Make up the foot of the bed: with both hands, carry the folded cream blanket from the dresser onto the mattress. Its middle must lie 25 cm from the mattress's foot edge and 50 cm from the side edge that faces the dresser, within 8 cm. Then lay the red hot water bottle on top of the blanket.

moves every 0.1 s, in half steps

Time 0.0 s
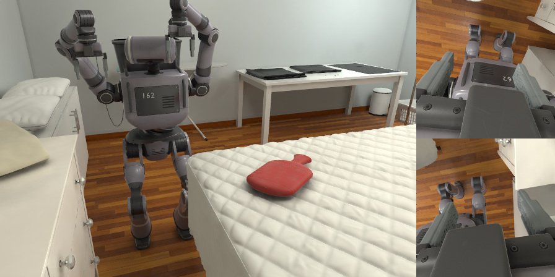C522 R389557558500600500404500472094e348530609 L475543601500600499404499471094e505523656

hold
L510508492498504496500
L527522477492510490500
L548540460484518484500e541510496
L566552443478524478500
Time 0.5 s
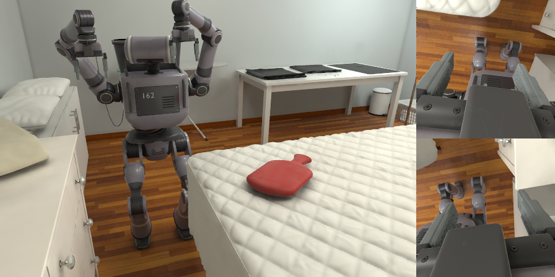C522 R389557558500600500404500472094e348530609 L482549595508599491402506480094e509524656

L580562433476528475500
L584566428475530469500e565526493
L586568428476532467500e572536483
L588568426478532464500e564538483
L586566428479528462500e555538486
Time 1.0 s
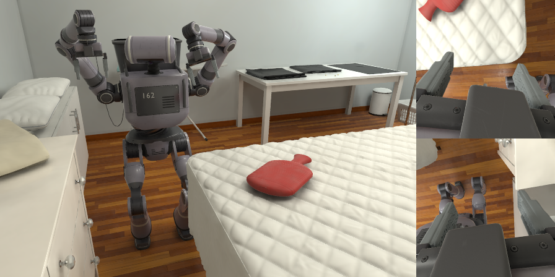C522 R389557558500600500404500472094e348530609 L505567576531589466406534504094e526531653

L584564428479528462500e553542482
L585562427482526459500
L586564428483524457500
L586564428485522454500
L585562429488520453500
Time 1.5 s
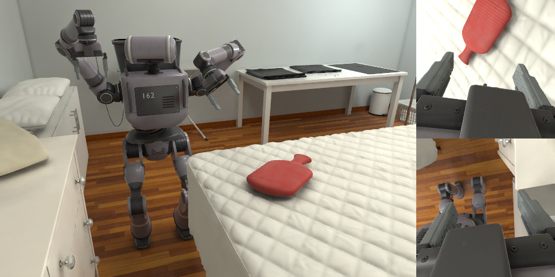C522 R389557558500600500404500472094e348530609 L528584556551566445429569516094e537541649

L586562428489518452500
L585560429491516453500
L587562431492514451500e515554455
L587562431491512448500e512562450
L577572438492510454500e504562447
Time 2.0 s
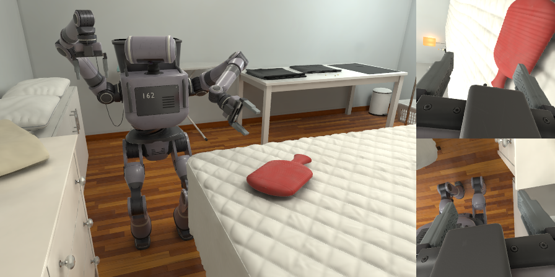C522 R389557558500600500404500472094e348530609 L550602538565535433469593519094e540554638

L559584451494508462500
L537594469496504478500
L516602487497500491500
L504592498e502562472
L500578500e508564481
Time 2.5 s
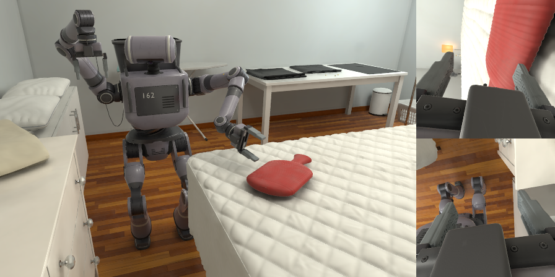C522 R389557558500600500404500472094e348530609 L556626533568524430483597517094e540570627

L502566501e505548489
L500556500e498534489
L500534500e498524492
L502514501e499510497
hold
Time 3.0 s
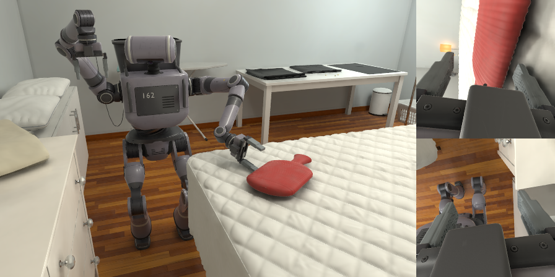C522 R389557558500600500404500472094e348530609 L557636533568523430483597516094e540579624

hold
hold
L500506500
L497510501
L496514499
L500502500500500500500
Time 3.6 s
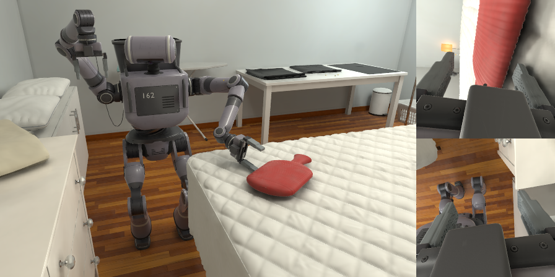C522 R389557558500600500404500472094e348530609 L556636533568522431484597516093e540579624

hold
hold
hold
L500502500502500501500
hold
L501502498
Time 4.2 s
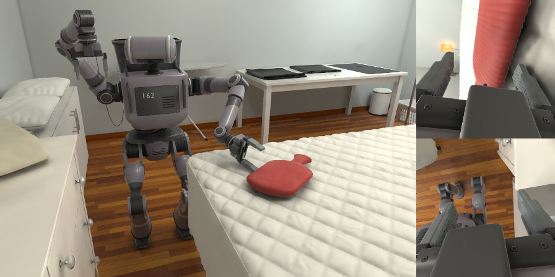C522 R389557558500600500404500472094e348530609 L556636533568523430484597517094e540579624

L508500491501500503500
L519500482
L528500473
L528500473
L527500474
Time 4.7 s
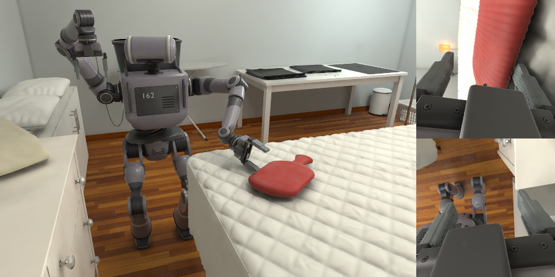C522 R389557558500600500404500472094e348530609 L561636528568524431483597517094e539581623

L523500479500502500460
L516498487498502499460
L508500496498500499460
L501500498
hold
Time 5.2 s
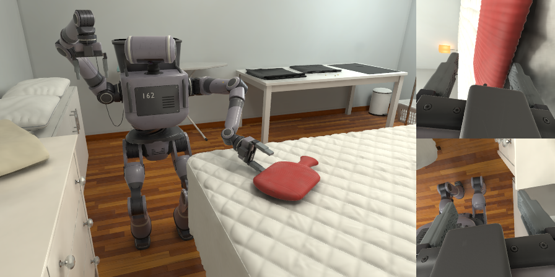C522 R389557558500600500404500472094e348530609 L564636526568524430483597517065e538582622

L501498498500500500460
L500498500500500500460
L500498500500500500460
L500500500500500500460
L500500500500500500460
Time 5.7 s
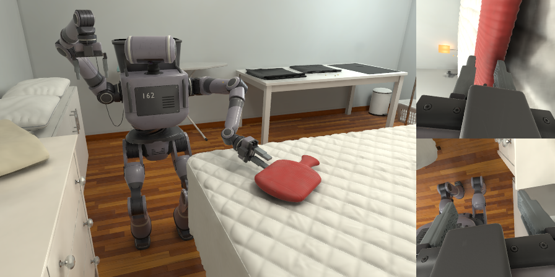C522 R389557558500600500404500472094e348530609 L564636526567525430483597517016e538582622

L500500500498500499484
hold
hold
hold
hold
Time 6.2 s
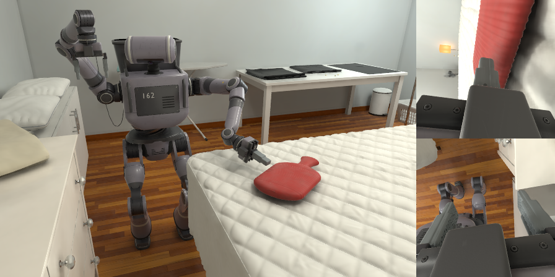C522 R389557558500600500404500472094e348530609 L564636526568524430483597517000e538582622

hold
hold
L499498502502500501540
L495496504502500501540
L494494506500500500540
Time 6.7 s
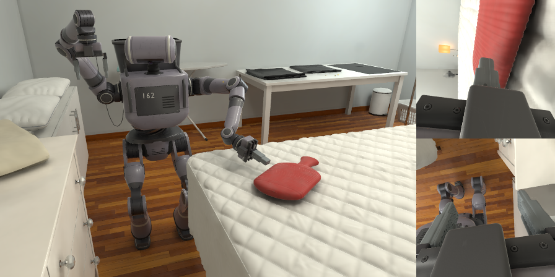C522 R389557558500600500404500472094e348530609 L564636526567525430483597517000e539581623

L497498505501500498540
L499500502500500500540
L500500500500500500540
L500500500500500500540
L500504500500500500522
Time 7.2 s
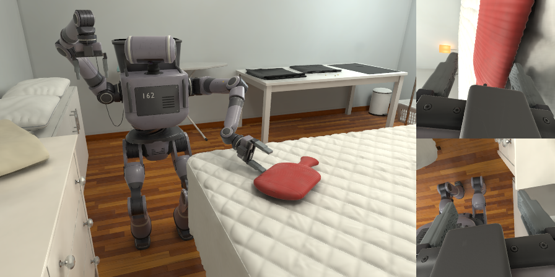C522 R389557558500600500404500472094e348530609 L563635527568524430483597517094e539581623

L500506500
L500508500
L500506500
L500508500
L500500500
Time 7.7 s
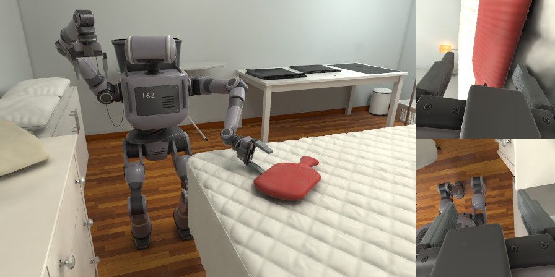C522 R389557558500600500404500472094e348530609 L563636527568524430483597517093e539582622

hold
hold
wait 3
L511500488
L520500477
L525500473
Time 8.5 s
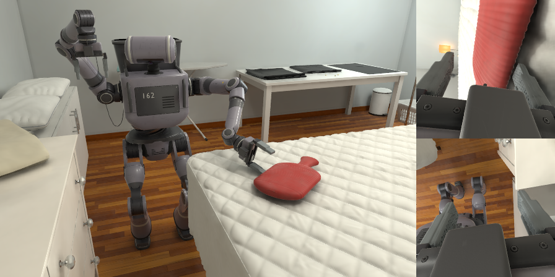C522 R389557558500600500404500472094e348530609 L565636524568524430483597517093e538583622

L525500473
L526500472
L524500475
L519500482
L516498484
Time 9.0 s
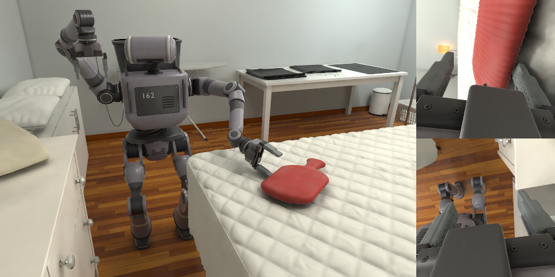C522 R389557558500600500404500472094e348530609 L571636519568525431482597518094e535587619

hold
L503500495
hold
hold
L500504500
L498508503
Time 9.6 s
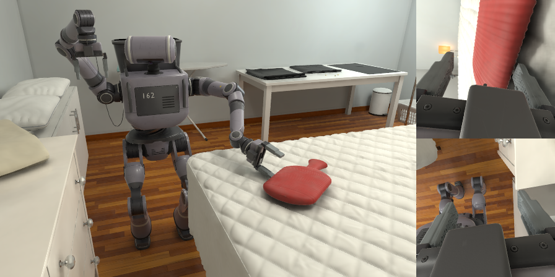C522 R389557558500600500404500472094e348530609 L572636517568525431483597518094e534588619

L497512505
L497514505
hold
hold
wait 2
L500514500
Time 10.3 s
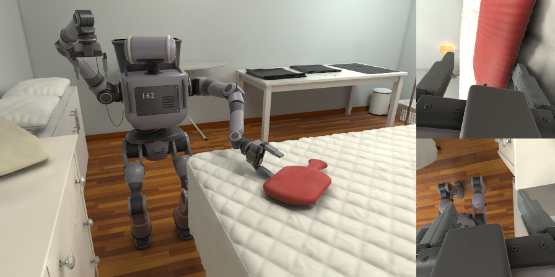C522 R389557558500600500404500472094e348530609 L572636518568523430484597516093e534588619

L503514495
L508514491
L513514487
L516514484
L518512483
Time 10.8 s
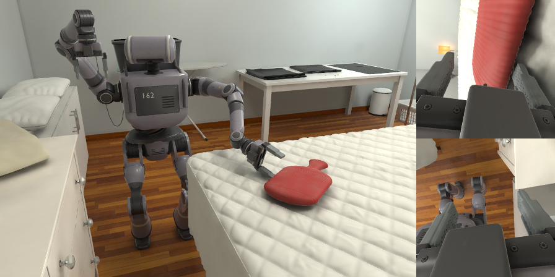C522 R389557558500600500404500472094e348530609 L573636516568525431483597518093e533589618

L517512485
hold
hold
hold
L495508489497506498500
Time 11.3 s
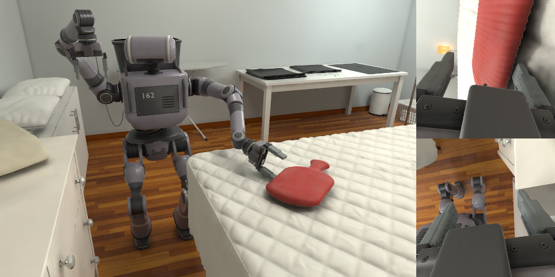C522 R389557558500600500404500472094e348530609 L574636515568525431483597518093e532591617

L481506482497512498500
L468506469496518499500
L463506458496520499500
L481508463497516501500
L503510473
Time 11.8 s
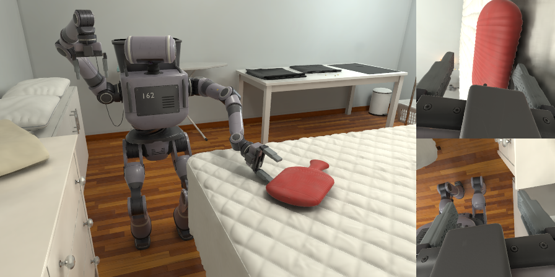C522 R389557558500600500404500472094e348530609 L568636508559523423486597519093e530593615

L517510478
L522510481
L518510488
L513510494
hold
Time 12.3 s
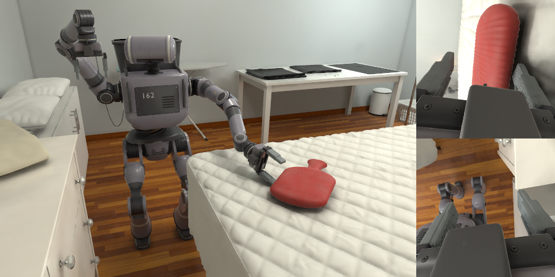C522 R389557558500600500404500472094e348530609 L571636505558524422486597519093e526597614

hold
L502490504
L497470512
L491444521
L492436526
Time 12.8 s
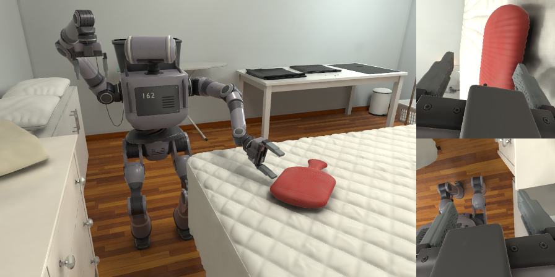C522 R389557558500600500404500472094e348530609 L569628508558523422486597518094e531589616

L526450534
L564468540500498500500
L591484544500496500500
L599492542500496500500
L600496540500496500500e542516538
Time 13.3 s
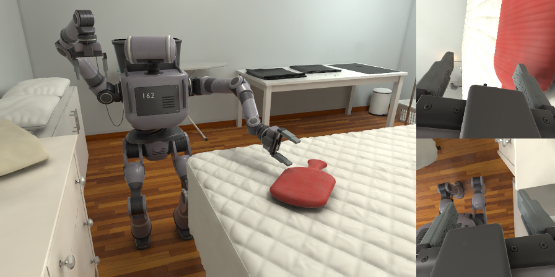C522 R389557558500600500404500472094e348530609 L589622519560523423485597518094e542581626

L599496542500496500500
L601498543500496500500
L599496539498496499500
L591498536
L575500531500498500500
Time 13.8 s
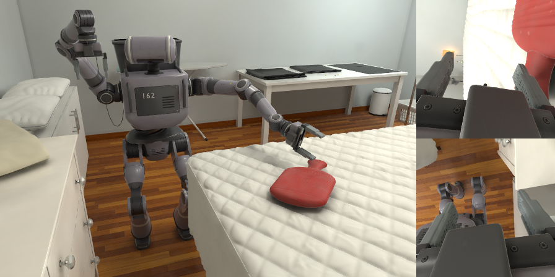C522 R389557558500600500404500472094e348530609 L615621530563523425485597517094e549587632

L552510515
L528518497500498500500
L510516492
hold
hold
